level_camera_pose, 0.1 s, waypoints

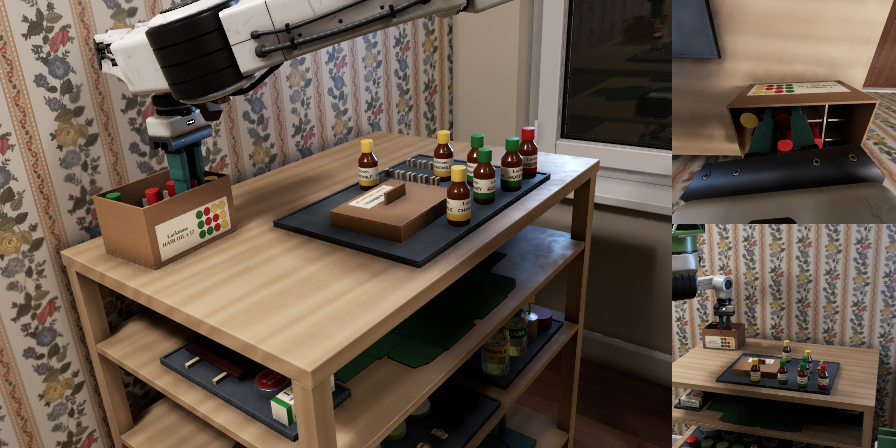R -267 310 965, 0 100 0, -49 0 -87, 23. Base. Camera 412, -3 38 92, 100 8 0
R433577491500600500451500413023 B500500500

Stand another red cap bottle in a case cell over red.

R433580491500600500452500412000
